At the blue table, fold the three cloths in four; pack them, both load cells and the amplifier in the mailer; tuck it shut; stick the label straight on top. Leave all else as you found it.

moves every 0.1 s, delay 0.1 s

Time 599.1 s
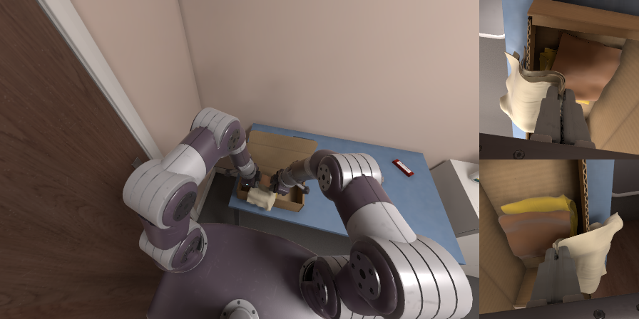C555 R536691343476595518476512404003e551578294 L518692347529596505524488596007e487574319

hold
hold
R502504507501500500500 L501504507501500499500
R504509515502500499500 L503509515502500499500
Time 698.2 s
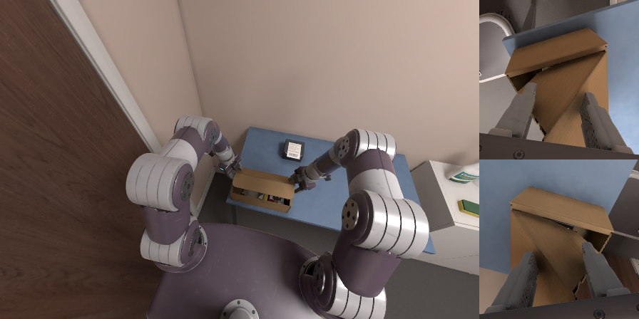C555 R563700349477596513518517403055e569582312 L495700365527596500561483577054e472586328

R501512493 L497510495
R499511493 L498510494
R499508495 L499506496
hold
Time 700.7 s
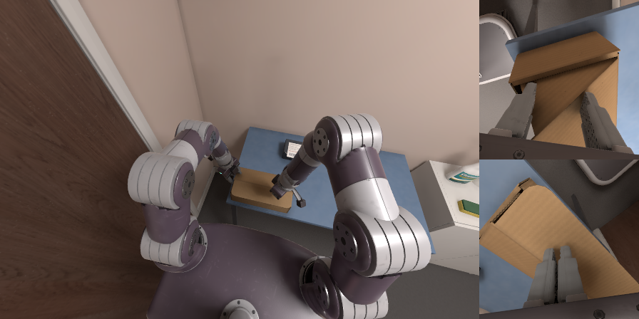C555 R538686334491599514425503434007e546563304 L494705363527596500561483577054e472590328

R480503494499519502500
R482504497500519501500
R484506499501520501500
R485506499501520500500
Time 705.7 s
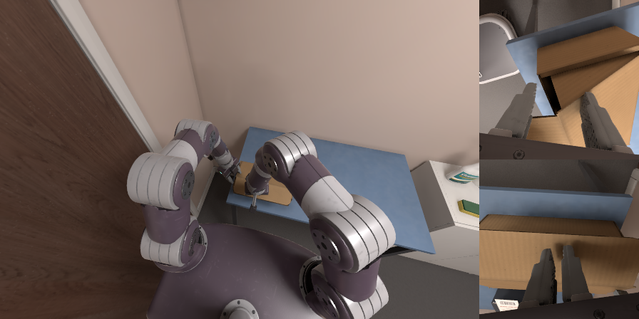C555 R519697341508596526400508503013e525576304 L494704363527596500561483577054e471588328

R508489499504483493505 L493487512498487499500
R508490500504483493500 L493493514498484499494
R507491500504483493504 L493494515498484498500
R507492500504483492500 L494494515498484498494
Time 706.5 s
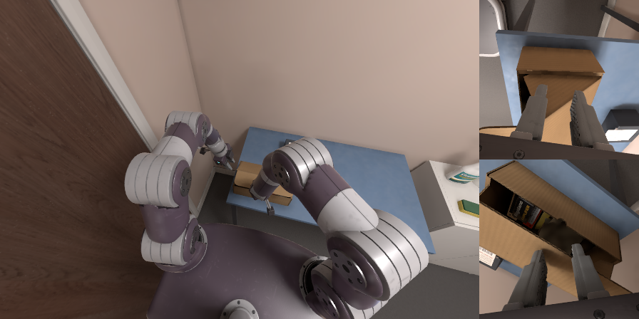C555 R525690342512590543417533455032e528573297 L488695376530595506528486595030e467584331

R506497506503485489504 L515506527
R507498506503485489500 L518508529502500500494
R507498505502485489504 L518508528503500500500
R506497505502484489500 L519508527503500499494
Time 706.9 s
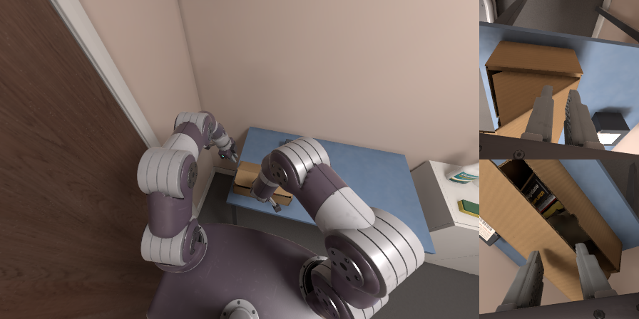C555 R527689344515585550435547440040e527573298 L493697387530595507524486596018e470591337

R506497506503484489505 L522508524
R506497506503485489500 L527509516502500499496
R505497506503485489504 L532509509502500499500
R505497505503484489500 L534509505502500498497
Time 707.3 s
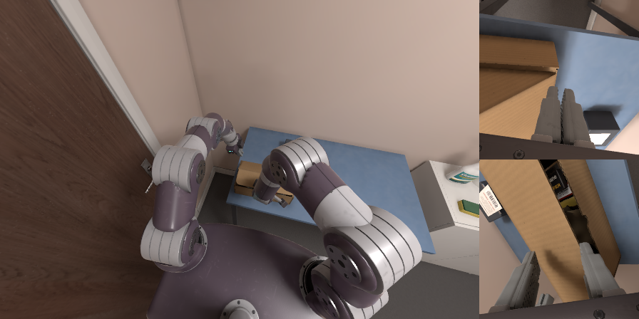C555 R529688347517581556459557429050e527574298 L502702397531595509524483596006e475600342

R505498505503485490500 L535510504502501498500
R503498502502491494500 L535510504502501498500
R502499500 L534510504502500498500
L532512499
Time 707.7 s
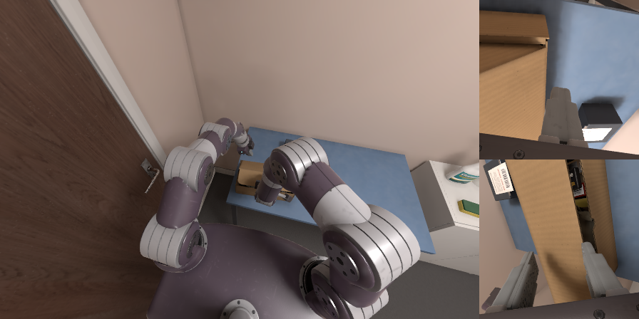C555 R530687349516577562481564426054e528575299 L516706400533594510524481595000e482607343

L531514494
L531515491501501499500
L530517490
L525520490
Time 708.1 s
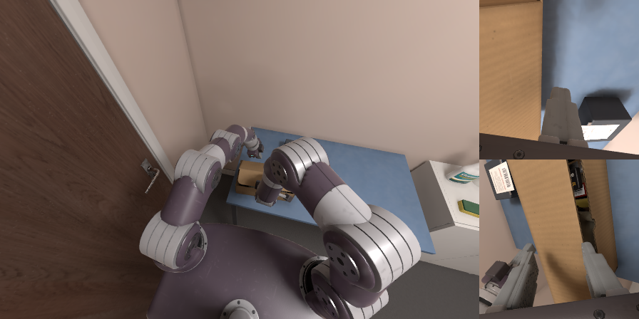C555 R530687349516577562481564426054e528575299 L527711399534593511523480595000e489615342

L519521490
L510514493
hold
hold
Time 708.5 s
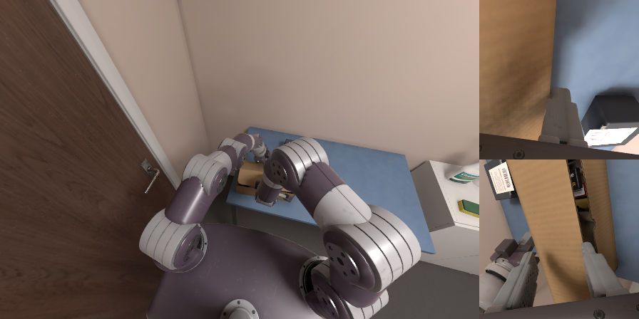C555 R530687349516577562481564426054e528575299 L536720396534593511524480595000e493623340

hold
R498499511
R496499521 L500500497
R496504519
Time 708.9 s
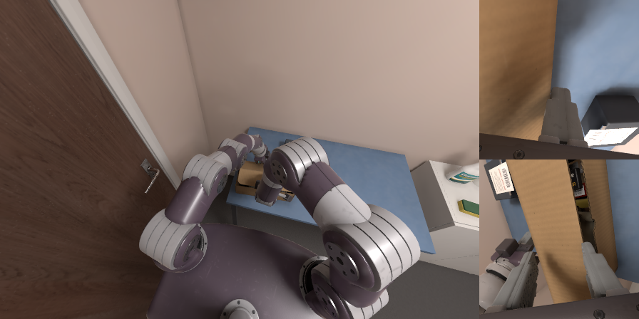C555 R530687351516577562481564425054e528576300 L537720396535593512524479595000e493623340

R498511509 L499501497
R499512504 L499501496
R500511502
R500510502 L499501496
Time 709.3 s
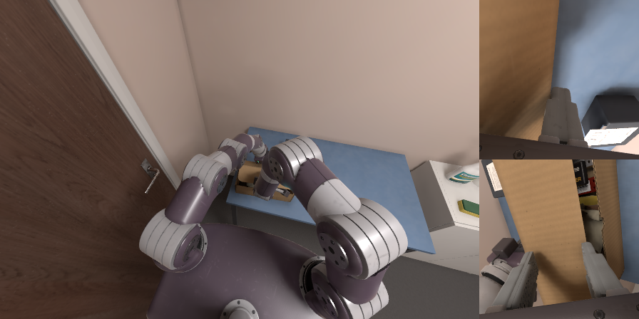C555 R529691356516577562481564425054e527580303 L537720396535593512524479595000e493623340

R500511502 L499502496
R500510503
R501510504
R501509506 L498502495
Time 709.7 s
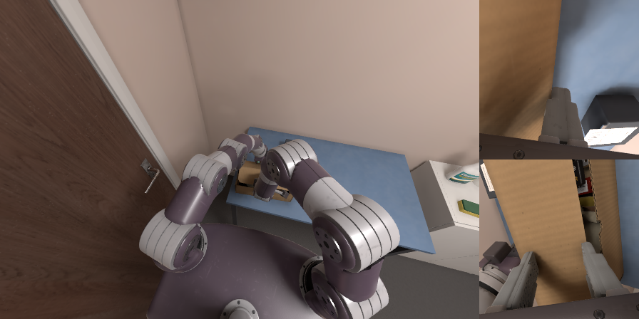C555 R529695356516577562481564425054e527584305 L537720396535593512523479595000e493623340

R502510508
R502509508
hold
hold
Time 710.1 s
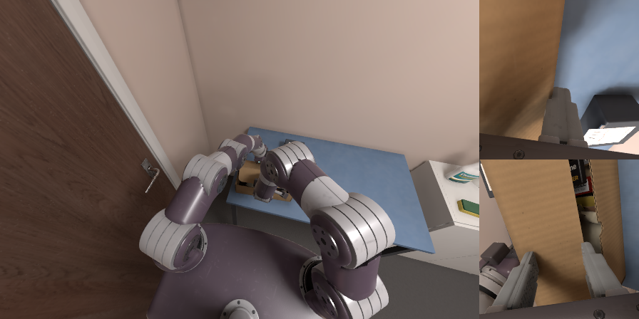C555 R530697358516575564481566427053e527586307 L537720397535593513523478595000e493623341

hold
R500500501497500500504
R499494497497500500507
R499490494
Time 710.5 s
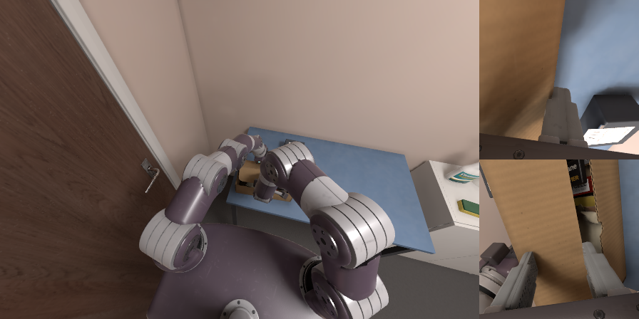C555 R530697358516575564481566427057e527586306 L537720397535593513523478595000e493623340

R498489492498500500503
R497487489
R497486488500500500503
R498485489
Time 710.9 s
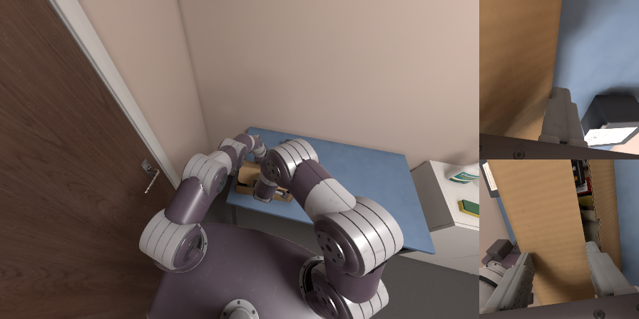C555 R529692354516577562481564426063e526581303 L537720395535593512523479595000e493622339

R498485492
R499485496
R501485500
R502487505
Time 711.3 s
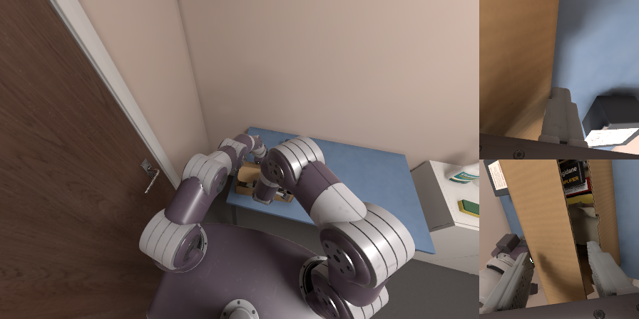C555 R528687351515577562481564426066e526575300 L536720395535593512523479595000e493622340

R503490510
R503494513
R504495515
R503500511
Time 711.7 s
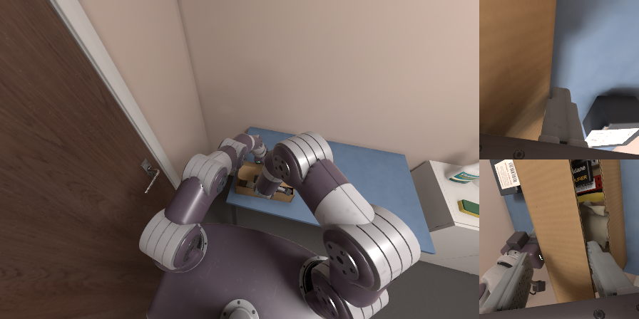C555 R529683354515577562481564425067e529572300 L536720395534593511524480595000e493622340

R501504506
R501507503
R501506503
R501507503
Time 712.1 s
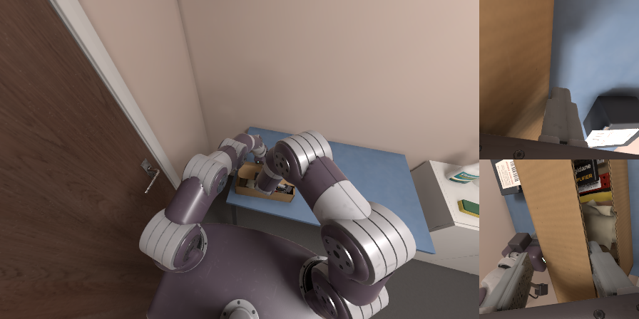C555 R530684358515577562481564425067e529573302 L536720395534593511524480595000e493622340

R500507502
R501507503
R501506503
R501507503
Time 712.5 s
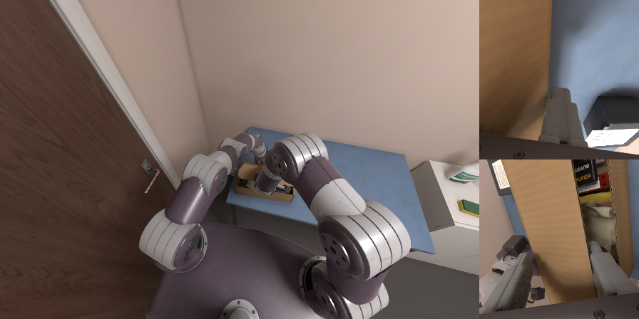C555 R530687358515577562481564425067e529576304 L536720395534594510525481595000e493622340

R501507504
R501506505
R501506505
R501506505
